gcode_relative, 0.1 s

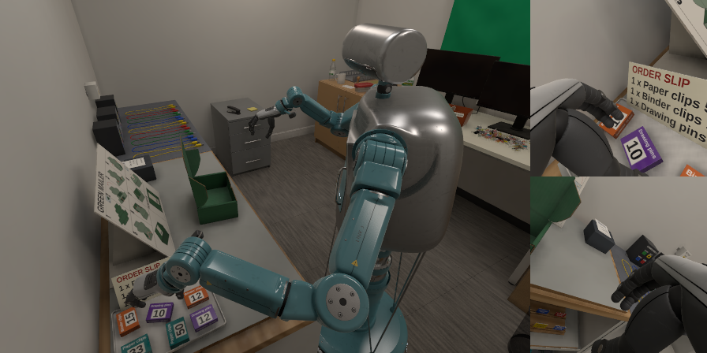R 535 -259 985, 25 7 -97, 93 24 26, 50, tips 14 14 124, 21 79 126, 4 79 125. L 511 521 891, 10 -22 -97, -91 -42 0, 71, tips 15 -4 125, 21 -90 125, 4 -90 125. Base. Camera 134 829 1493, 28 -80 -54, -95 -32 -1

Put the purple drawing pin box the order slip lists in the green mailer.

T1 G91 G1 X0.0 Y0.0 Z0.0 A0.0 B0.0 C0.0 S50.5
T2 G91 G1 X0.0 Y0.0 Z0.0 A0.0 B0.0 C0.0 S71.6
M100 (base) -1.0 5.4 -0.7
